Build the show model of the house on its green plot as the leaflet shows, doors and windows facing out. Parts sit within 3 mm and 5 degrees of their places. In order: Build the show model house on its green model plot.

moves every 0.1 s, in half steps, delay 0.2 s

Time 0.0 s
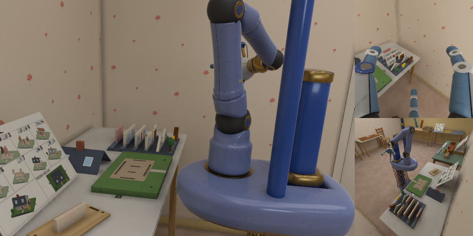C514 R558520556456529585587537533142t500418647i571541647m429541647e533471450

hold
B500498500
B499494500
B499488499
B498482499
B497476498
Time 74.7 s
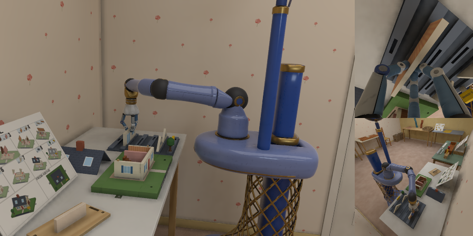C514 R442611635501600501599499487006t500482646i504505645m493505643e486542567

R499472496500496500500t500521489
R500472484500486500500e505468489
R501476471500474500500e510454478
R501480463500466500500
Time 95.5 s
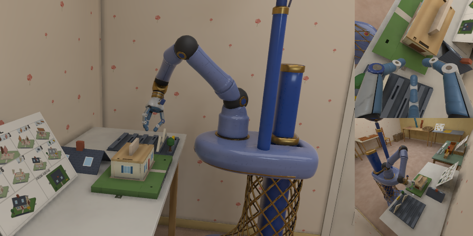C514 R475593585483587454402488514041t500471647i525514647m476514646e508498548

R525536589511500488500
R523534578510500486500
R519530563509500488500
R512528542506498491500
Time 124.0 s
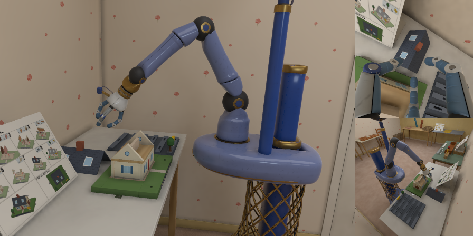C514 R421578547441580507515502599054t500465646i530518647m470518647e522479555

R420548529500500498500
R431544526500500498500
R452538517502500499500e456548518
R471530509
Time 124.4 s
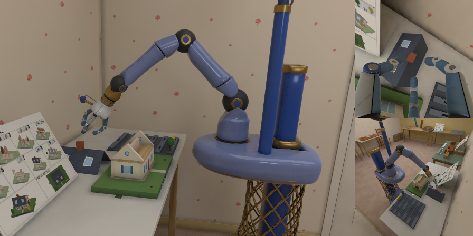C514 R404589554443582508515501599054t500465646i530518647m470518647e506493560

R486516505
R496504501
hold
hold
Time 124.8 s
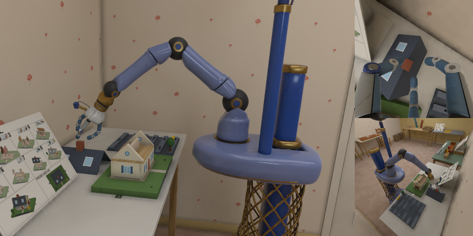C514 R400593555443582509515500599054t500465646i530518647m470518647e502497561

hold
R500514500500502502500t500504500i496497500m504497500
R500532502
R500540500501502502500t500504500i496497500m504497500
R500540500t500504500i496498500m504498500
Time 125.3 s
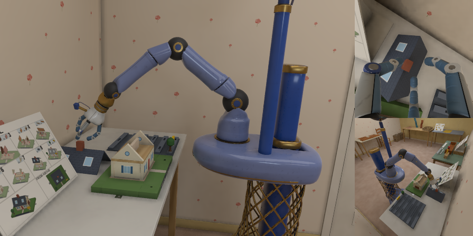C514 R400596555443581509516500599048t500468646i528516647m472516647e501499560

R500530500t500504500i495498500m504498500
R500522500t500504500i496498500m504498500
Rt500504500i496497500m504498500
R500502500t500499500i496497500m504498500
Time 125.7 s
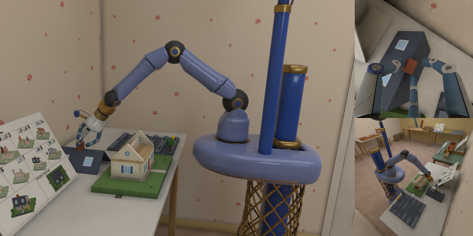C514 R400603555442581510517500599038t500472646i523513647m477513647e499502556

Ri496497500m504498500
Ri495498500m504498500
Ri495498500m504497500
Ri495498500m504497500
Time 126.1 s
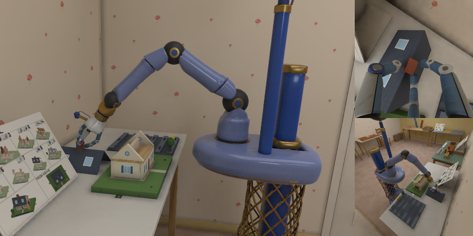C514 R400604555442581510517500599032t500471646i519510647m481511647e499502555

Ri495497500m504497500
Ri495497500m505498500
Ri495497500m505498500
Ri495497500m505498500
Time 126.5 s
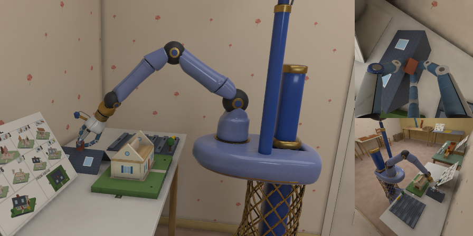C514 R400604555442581510517500599024t500471646i513508647m485508647e499502555

Ri499499500m505497500
Rm505497499
Ri501500499m505497499
Rm505497499
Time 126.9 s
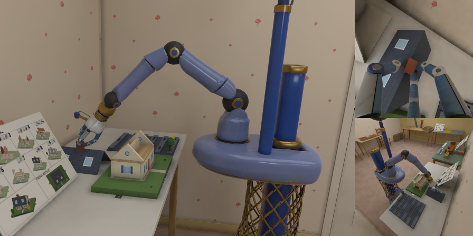C514 R400604555442581510517500599019t500471646i510506647m491506647e499502555

Rm504497500
R500496500t500503499i496498498m503497498
R500490500t500510497i487492493m511492492
R500478500t500518493i479488486m519488484
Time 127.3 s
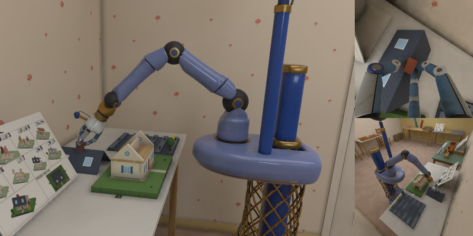C514 R400603555442581510516500599015t500471646i509506646m495504647e499502556

R502466500t500520492i479488484m520487483
R508444502500496500500i480488485m521487483
R514422503500490500500
R527408507500482500500
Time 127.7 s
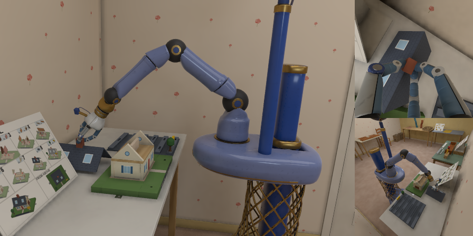C514 R400596555442581509515500599011t500473646i506504644m496503645e502498558

R539404508498474500500
R547414510499466498500
R551426509499462498500e562468590
R552438505498462500500e559478585
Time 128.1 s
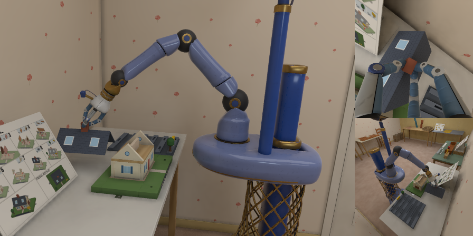C514 R410575557442581497494499600010t500473646i506503644m496503645e514487571

R553446503498462500500e556488578
R551456501498462500500
R549460500498460500500
R549462496498460500500
